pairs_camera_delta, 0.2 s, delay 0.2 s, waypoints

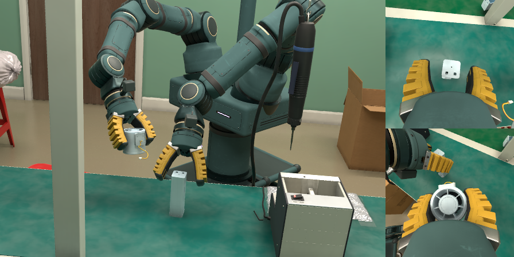R -135 30 1190, 39 87 -31, -77 13 -62, 52. L -28 108 1118, -17 91 -38, -98 -13 14, 65. Camera 615, 7 -92 -38

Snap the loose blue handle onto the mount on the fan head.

R: position x=+0 y=+0 z=+0 grip=-10 | L: position x=-3 y=+16 z=-4 rotation rx=+0.0 ry=-0.4 rz=-0.1 grip=-1
